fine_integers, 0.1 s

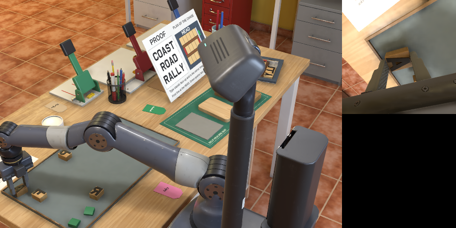R 700 229 34, 0 0 -100, -21 -98 -1, 41. Base. Camera -407 963 1189, 45 -68 -57, -83 -55 0
70044,22877,3382,-31195,3295,-51,4094,0,0,0

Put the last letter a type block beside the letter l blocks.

70110,22824,4318,-31185,3296,-65,3494,-5,-20,0
